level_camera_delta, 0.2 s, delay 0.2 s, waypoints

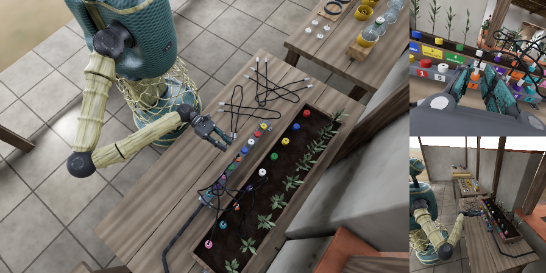R 37 1001 410, 77 11 -63, -64 0 -77, 26. Camera 1100, -5 91 41, 100 5 0

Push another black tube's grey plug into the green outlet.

R478477546526497532500
